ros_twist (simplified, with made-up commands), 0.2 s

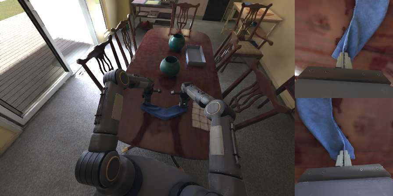R 671 -48 781, 8 2 -100, 97 24 8, 2. L 605 210 780, 0 0 -100, -97 -25 0, 2. Base. Camera 47 25 1577, 59 20 -78, 32 -95 0

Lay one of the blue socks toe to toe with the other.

right_twist: {linear: {x: 0.023, y: 0.006, z: -0.064}, angular: {x: 0.04, y: -0.14, z: 0.02}}
right_gripper: {position: 0.004}
left_twist: {linear: {x: 0.024, y: 0.005, z: -0.060}, angular: {x: 0.00, y: 0.00, z: 0.00}}
left_gripper: {position: 0.000}
cmd_vel: {linear: {x: 0.000, y: 0.000}, angular: {z: 0.00}}
